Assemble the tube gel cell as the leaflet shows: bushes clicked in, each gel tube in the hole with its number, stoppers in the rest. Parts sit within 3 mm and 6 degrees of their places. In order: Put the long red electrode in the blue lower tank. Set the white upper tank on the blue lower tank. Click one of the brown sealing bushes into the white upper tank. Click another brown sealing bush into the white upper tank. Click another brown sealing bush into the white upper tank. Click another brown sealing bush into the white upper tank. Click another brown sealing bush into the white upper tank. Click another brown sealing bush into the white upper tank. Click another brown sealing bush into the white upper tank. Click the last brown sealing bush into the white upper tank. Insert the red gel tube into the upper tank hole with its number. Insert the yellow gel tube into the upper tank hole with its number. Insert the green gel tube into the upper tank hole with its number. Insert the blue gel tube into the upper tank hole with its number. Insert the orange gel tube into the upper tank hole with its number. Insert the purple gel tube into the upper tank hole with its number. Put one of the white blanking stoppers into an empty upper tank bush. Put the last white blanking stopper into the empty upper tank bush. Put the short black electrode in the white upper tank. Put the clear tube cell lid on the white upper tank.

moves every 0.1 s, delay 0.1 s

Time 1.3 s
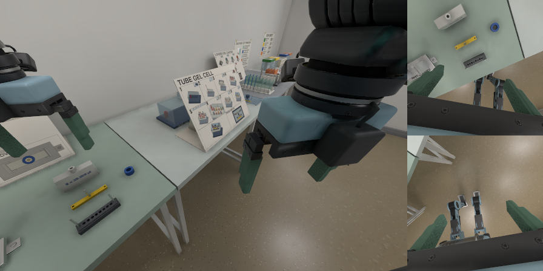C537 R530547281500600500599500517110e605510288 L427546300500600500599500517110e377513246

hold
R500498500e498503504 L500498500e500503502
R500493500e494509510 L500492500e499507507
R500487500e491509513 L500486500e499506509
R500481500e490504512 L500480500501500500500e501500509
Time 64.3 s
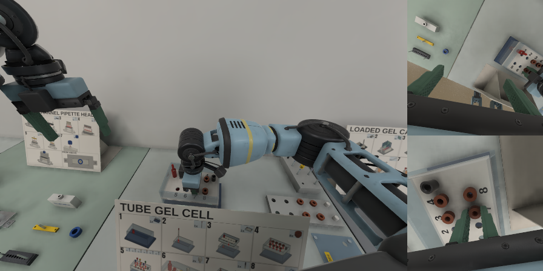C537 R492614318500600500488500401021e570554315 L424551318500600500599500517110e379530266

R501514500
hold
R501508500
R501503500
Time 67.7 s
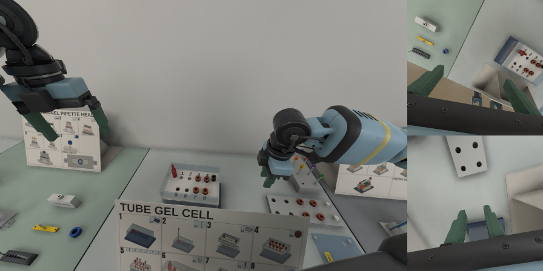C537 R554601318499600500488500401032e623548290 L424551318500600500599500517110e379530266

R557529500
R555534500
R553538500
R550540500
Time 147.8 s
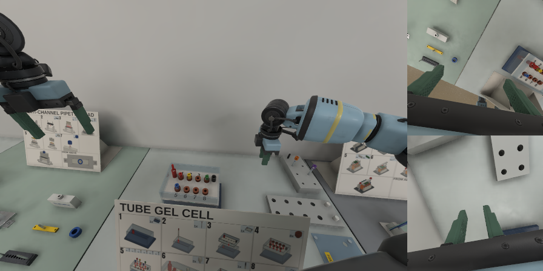C537 R564606348506600498489499401031e615543297 L408554324500600500599500517110e375525260

R563506520500500503500
R563508519500500502500
R562507520501500502500
R560506519501500502500
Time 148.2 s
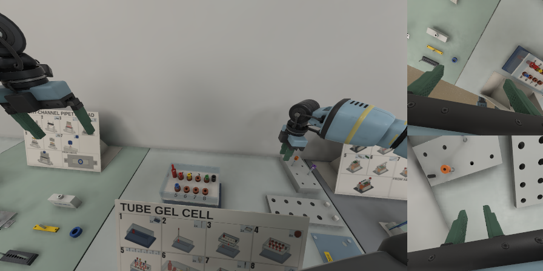C537 R591609356502600499489499401031e624546289 L408554324500600500599500517110e375525260

R547509515500500502500
R530511510500500501500
R514508505
hold
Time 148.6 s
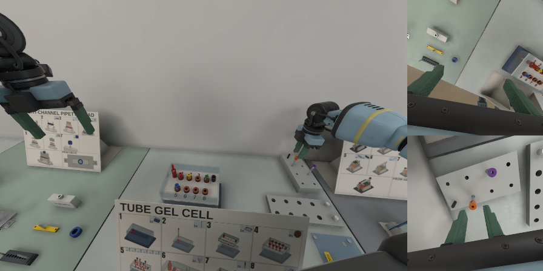C537 R608613362499600499489499401031e625548287 L408554324500600500599500517110e375525260

hold
hold
R500506501
R500513501
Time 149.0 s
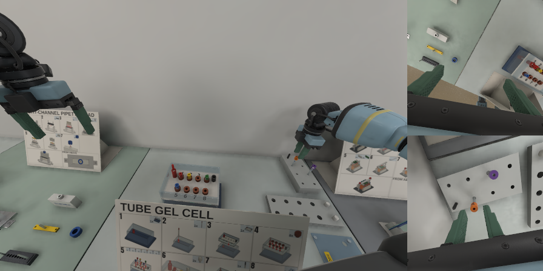C537 R609613362499600499489499401031e626549287 L408554324500600500599500517110e375525260

R500516501
R500514500501500500500e500501501
R500508500
hold
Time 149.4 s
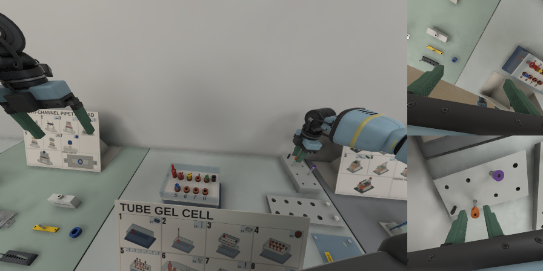C537 R609619362500600500489500401031e625550288 L408554324500600500599500517110e375525260

hold
hold
R500501500500500500470
hold
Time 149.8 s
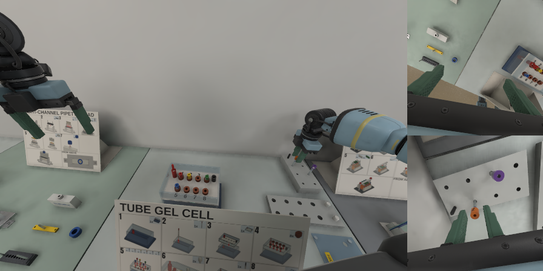C537 R609619362499600500489500401029e625549288 L408554324500600500599500517110e375525260

hold
hold
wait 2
R500497500
R500485500
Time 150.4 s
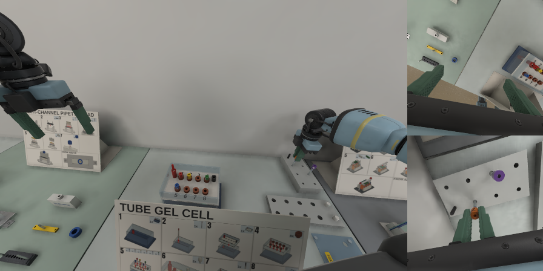C537 R609619362499600500489500401014e625550288 L408554324500600500599500517110e375525260

R500471500
R499458500
R494454497
R475462490
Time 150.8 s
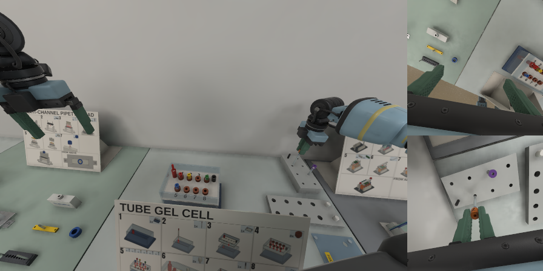C537 R609605362499600501489501401014e626546287 L408554324500600500599500517110e375525260

R454474483499500500500
R442483479e498492501
R439486477e495490504
R438489476
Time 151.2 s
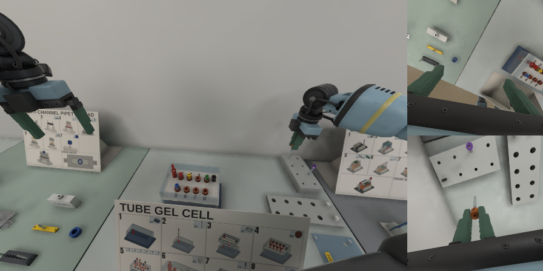C537 R589594355500600500489500401014e626542286 L408554324500600500599500517110e375525260

R438489477
R439489477
R439488477
R438488476e476488519
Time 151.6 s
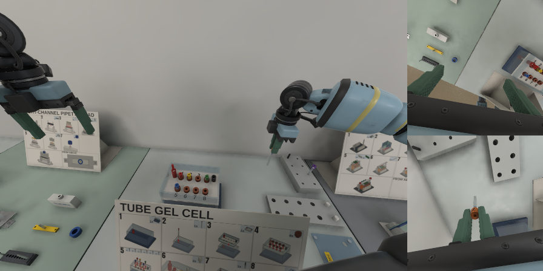C537 R563590345500600500489500401014e621539291 L408554324500600500599500517110e375525260

R439488477e472486520
R439488477e467487521
R438488477e463488521
R438488477e459487520
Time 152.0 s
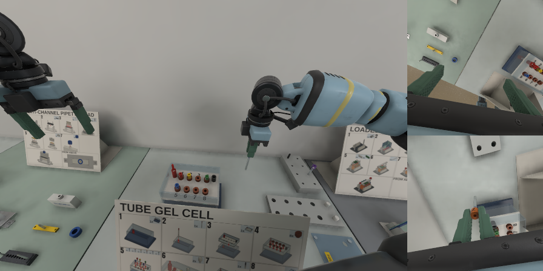C537 R537584334500600500489500401014e609534300 L408554324500600500599500517110e375525260

R439489476
R439488476
R439489477501500500500
R443498479
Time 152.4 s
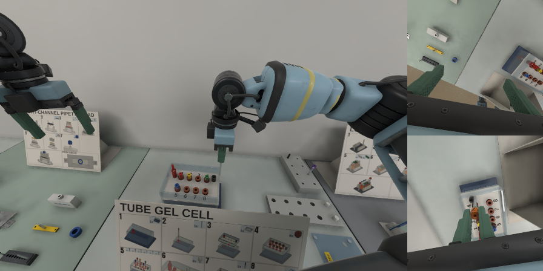C537 R510580324500600499489499401014e589528308 L408554324500600500599500517110e375525260

R449509481e455496507
R468522488
R487528495
R498521499
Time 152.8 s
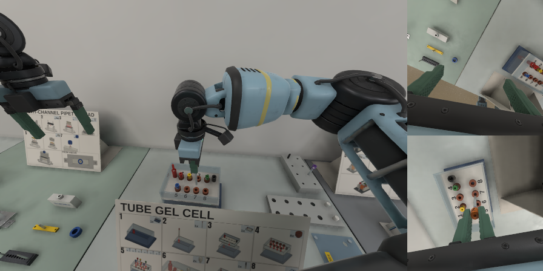C537 R493585317500600500489500401014e571527312 L408554324500600500599500517110e376525260

hold
hold
hold
R501505501
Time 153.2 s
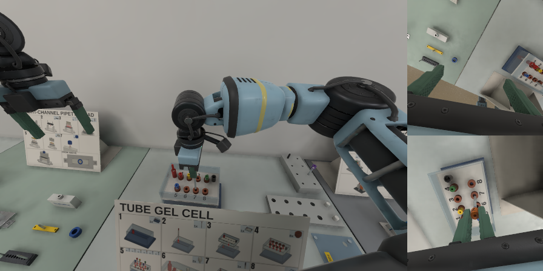C537 R492588317499600500489500401014e570530313 L408554324500600500599500517110e375525260

R501510502
R501515502
R500517501
R500524500
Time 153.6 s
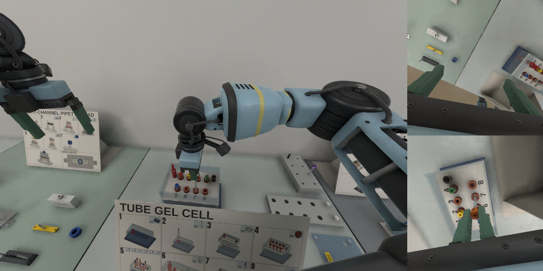C537 R492593317500600499489499401014e570532313 L408554324500600500599500517110e375525260

R500531500
R501535500
R500533500
R500525500
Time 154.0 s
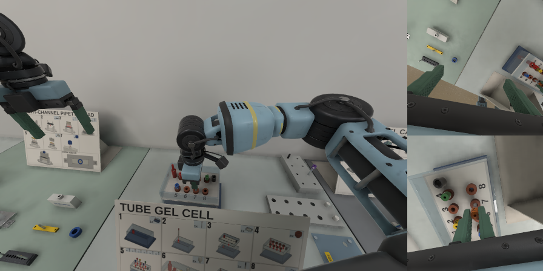C537 R492606317499600499489499401014e569538314 L408554324500600500599500517110e375525260

R500515500
hold
R500502500
hold
hold
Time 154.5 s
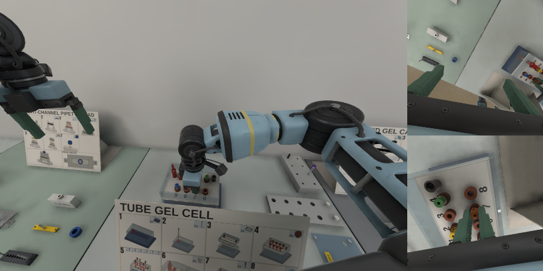C537 R492611317499600500489500401014e569542315 L408554324500600500599500517110e375525260

R501502500500500500516
hold
hold
hold
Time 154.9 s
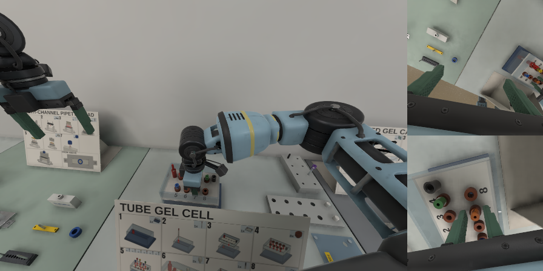C537 R493612317499600499489499401030e569543315 L408554324500600500599500517110e375525260

R499492500
R499479500
R505469501
R516466503e518479496
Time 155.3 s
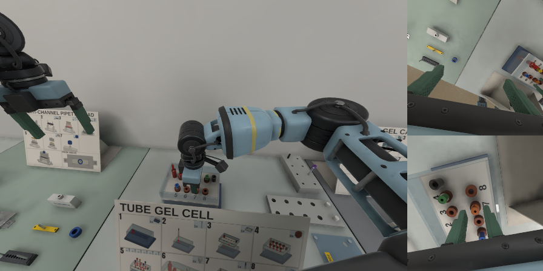C537 R492606317499600500489500401030e569541314 L408554324500600500599500517110e375525260

R532475507e531485494
R549491512e546496491
R559503515e555503487
R562508515e555506483
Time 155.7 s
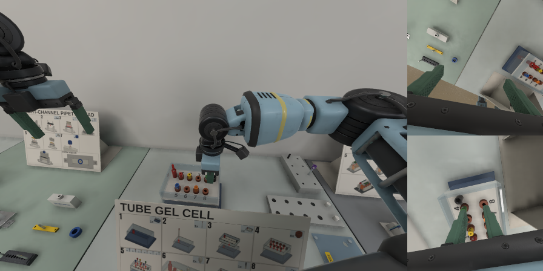C537 R509598321499600500489500401030e583535312 L408554324500600500599500517110e375525260

R561507514e553506479
R560506514
R561507515499500500500
R561508515
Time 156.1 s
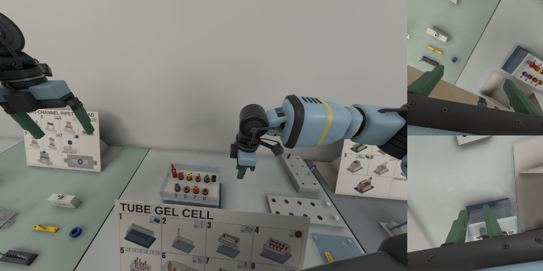C537 R535601328499600500489500401030e606538303 L408554324500600500599500517110e375525260

R561507515
R561506515e533505471
R561506514e528503472
R561506514
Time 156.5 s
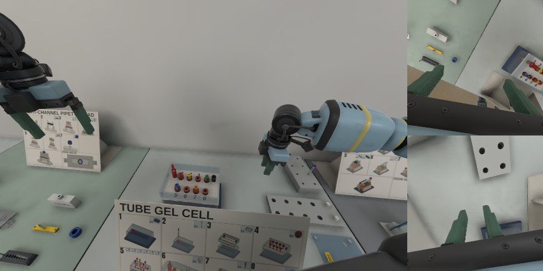C537 R561604334499600500489500401030e622542290 L408554324500600500599500517110e375525260

R561507515
R561507516
R561507515
R561507515
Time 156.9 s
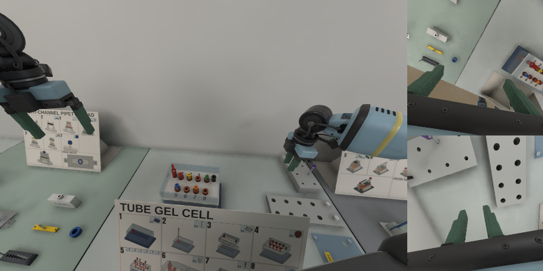C537 R587607341499600500489500401030e632544279 L408554324500600500599500517110e375525260

R560506515
R560506515
R552508512e502500497
R537511509
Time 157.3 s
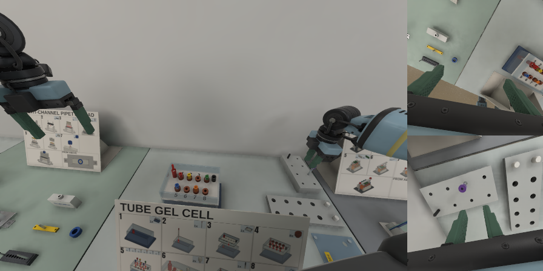C537 R613610348499600500488500401030e635547274 L408554324500600500599500517110e375525260

R520510506
R507506502
hold
hold
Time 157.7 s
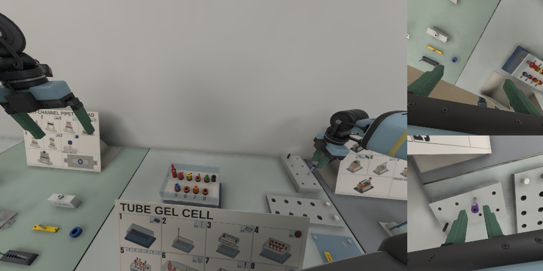C537 R621613349499600500489500401030e635547274 L408554324500600500599500517110e375525260

hold
R500506500
R500512500
R500514500
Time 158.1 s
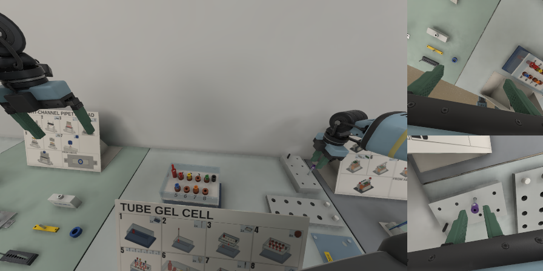C537 R621615350499600500489500401030e635547274 L408554324500600500599500517110e375525260

R500512500
R500508500
hold
hold
